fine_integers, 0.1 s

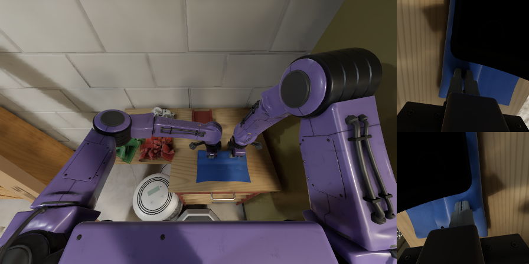R 433 -180 886, 0 5 -100, 100 0 0, 1. L 433 -67 887, 0 -6 -100, -100 0 0, 8. Base. Head 0 54. Camera 123 0 1530, 58 0 -81, 0 -100 0
43270,-17990,88574,-21968,-21948,-551,75,43280,-6743,88670,21912,-21979,637,834,0,0,0,-13,9487

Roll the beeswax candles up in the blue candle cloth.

43184,-17895,88560,-21961,-21936,-548,876,43244,-6740,88669,21910,-21976,629,917,-1,1,1,-13,9461
